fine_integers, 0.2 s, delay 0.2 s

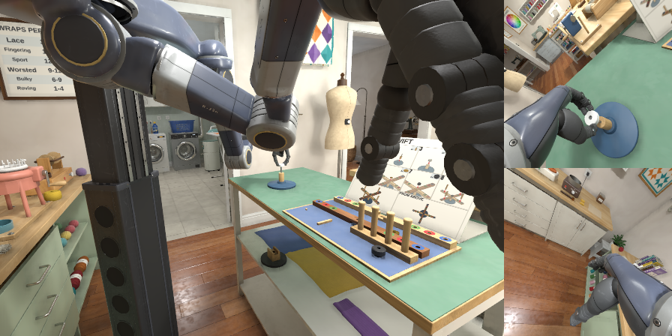R 468 -394 333, 2 1 -100, 41 -91 0, 96, tips 15 -12 123, 21 106 124, 4 106 125, -13 107 122, -28 104 102. L 217 681 122, 1 2 -100, -83 -56 -1, 24, tips 15 -27 124, 23 -67 125, 7 -66 124, -10 -43 56, -22 -42 51. Base. Camera 409 -523 375, -27 94 -22, 96 27 -4
46767,-39401,33256,-30655,-6547,-286,9600,1494,-1202,12307,2112,10563,12424,394,10632,12533,-1255,10667,12163,-2814,10435,10223,21665,68131,12213,-27613,14638,36,2425,1481,-2736,12391,2327,-6710,12510,674,-6612,12432,-1019,-4281,5564,-2187,-4174,5061,0,0,0

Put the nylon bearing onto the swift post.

46775,-39368,33264,-30654,-6546,-279,9600,1492,-1201,12307,2112,10562,12425,393,10631,12533,-1256,10666,12164,-2815,10434,10224,21617,68225,8814,-27609,14636,39,914,1687,-4316,11993,2232,-5941,12336,648,-5812,12117,-1051,-4226,5604,-2150,-4173,5067,5,1,-4
